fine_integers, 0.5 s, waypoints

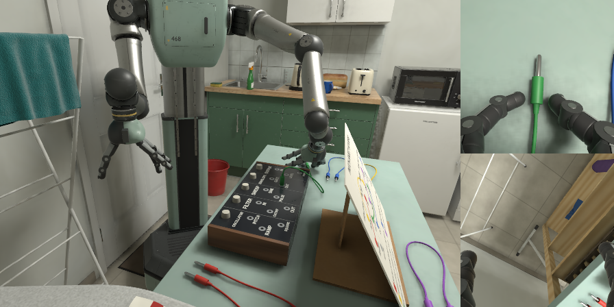R 570 -234 951, 0 -1 -100, 0 100 -1, 126, tips 0 -76 145, 23 103 129, 0 74 147, -23 103 129. L 394 444 817, -60 26 -76, 38 92 1, 24, tips 0 21 144, 23 -99 132, 0 -21 146, -23 -103 129. Base. Camera 1321 -180 1281, -89 27 -36, 29 96 1
57013,-23352,95089,-40,-31396,111,12610,0,-7553,14500,2303,10256,12927,0,7362,14674,-2303,10256,12927,39429,44368,81655,-4722,-23940,-1878,2415,0,2129,14448,2303,-9942,13199,0,-2056,14643,-2303,-10258,12884,0,0,0

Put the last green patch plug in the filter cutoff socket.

57065,-23324,95093,-41,-31392,121,12610,0,-7528,14510,2303,10203,12960,0,7360,14675,-2303,10203,12960,39320,44330,81027,-4771,-23971,-1711,531,0,1729,14448,2303,-10294,12847,0,-1353,14666,-2303,-10260,12881,-6,-3,1
